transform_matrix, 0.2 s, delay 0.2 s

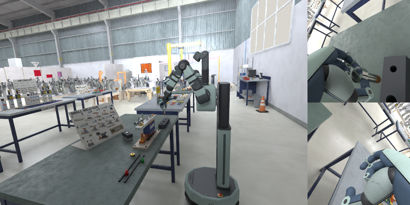R 509 -410 314, 0 0 -100, 98 -20 0, 26, tips 13 13 91, 13 66 91, 5 37 62, -8 34 55. L 435 78 141, 1 0 -100, -72 69 -1, 12, tips 14 -22 91, 15 -55 92, 6 -38 53, -8 -35 47. Base. Camera 54 1549 518, 31 -93 -19, -95 -30 -6
right matrix: 0.198 0.980 0.003 0.509 0.980 -0.198 -0.001 -0.410 -0.001 0.003 -1.000 0.314; gripper: 0.026; thumb: 0.013 0.013 0.091; index: 0.013 0.066 0.091; middle: 0.005 0.037 0.062; ring: -0.008 0.034 0.055
left matrix: -0.693 -0.721 0.007 0.435 -0.721 0.693 0.000 0.078 -0.005 -0.006 -1.000 0.141; gripper: 0.012; thumb: 0.014 -0.022 0.091; index: 0.015 -0.055 0.092; middle: 0.006 -0.038 0.053; ring: -0.008 -0.035 0.047
base: 0.000 0.000 0.000

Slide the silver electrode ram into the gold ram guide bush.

right matrix: 0.198 0.980 0.004 0.509 0.980 -0.198 -0.003 -0.409 -0.002 0.004 -1.000 0.314; thumb: 0.013 0.012 0.091; ring: -0.008 0.034 0.056
left matrix: -0.644 -0.765 0.007 0.448 -0.765 0.644 -0.001 0.161 -0.003 -0.006 -1.000 0.189; gripper: 0.000; thumb: 0.015 -0.031 0.087; index: 0.017 -0.045 0.087; middle: 0.006 -0.037 0.053; ring: -0.008 -0.035 0.048
